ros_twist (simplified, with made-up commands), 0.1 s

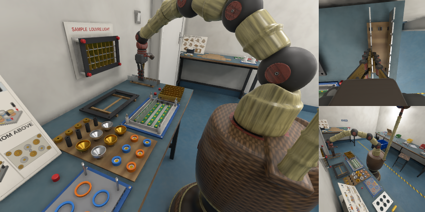R 756 -297 49, 0 0 -100, 13 -99 0, 2. Base. Camera 149 530 412, 41 -76 -50, -86 -50 7

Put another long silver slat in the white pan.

twist: {linear: {x: 0.003, y: -0.001, z: 0.156}, angular: {x: 0.00, y: 0.00, z: 0.00}}
gripper: {position: 0.000}
cmd_vel: {linear: {x: 0.000, y: 0.000}, angular: {z: 0.00}}
